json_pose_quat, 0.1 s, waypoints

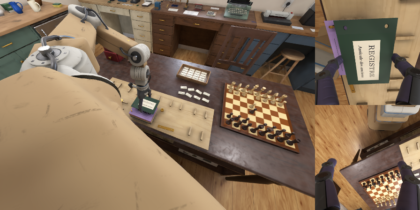R 325 -247 351, 0 0 -100, 0 100 0, 126, tips 0 -74 146, 0 74 147. L 237 401 86, 1 1 -100, 87 49 2, 99, tips 0 58 147, 0 -58 148. Base. Head 52 56. Camera 62 57 632, 34 44 -83, 79 -62 0
{"right": {"position": [0.325, -0.247, 0.351], "rotation": [0.001, 0.000, -1.000, 0.000], "gripper": 0.126, "thumb": [0.000, -0.074, 0.146], "index": [0.000, 0.074, 0.147]}, "left": {"position": [0.237, 0.401, 0.086], "rotation": [0.005, 0.504, 0.864, 0.007], "gripper": 0.099, "thumb": [0.000, 0.058, 0.147], "index": [0.000, -0.058, 0.148]}, "base": [0.000, 0.000, 0.000], "head": [0.908, 0.979]}

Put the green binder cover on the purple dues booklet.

{"right": {"position": [0.325, -0.248, 0.351]}, "left": {"position": [0.208, 0.386, 0.082], "rotation": [0.000, 0.503, 0.864, 0.002], "gripper": 0.084, "thumb": [0.000, 0.041, 0.147], "index": [0.000, -0.033, 0.148]}, "head": [0.906, 0.979]}
